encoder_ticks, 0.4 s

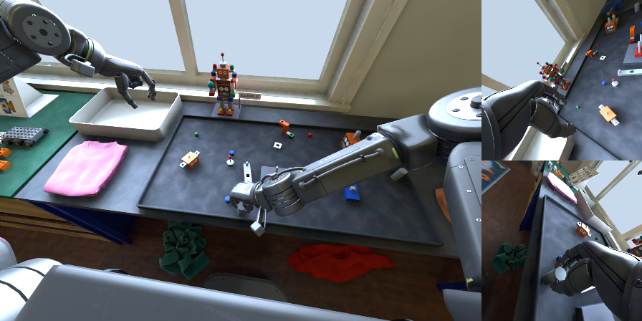R joints 98 20 -125 129 33 -43 77, 345 39 47, -1 0 -100, 49 87 -1, 20, tips 13 23 104, 20 55 106, 5 55 105, -8 34 55, -18 33 50. L joints 125 76 -110 107 101 -63 1, 499 320 282, 0 -1 -100, -87 50 -1, 36, tips 13 -15 105, 20 -63 106, 5 -64 105, -8 -34 56, -18 -33 50. Torso joints 610. Base. Camera 128 12 553, 61 8 -79, 14 -99 0
3165,2281,625,3513,2422,1562,2921,20,13,23,104,20,55,106,5,55,105,-8,34,55,-18,33,50,3471,2913,793,3269,3201,1329,2061,36,13,-15,105,20,-63,106,5,-64,105,-8,-34,56,-18,-33,50,610,0,0,2048

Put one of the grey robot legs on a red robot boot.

3172,2285,626,3516,2427,1564,2919,2,15,40,98,19,46,102,5,48,102,-8,34,52,-17,33,48,3471,2913,793,3269,3201,1329,2061,36,13,-15,105,20,-63,106,5,-64,105,-8,-34,56,-18,-32,50,610,0,0,2048
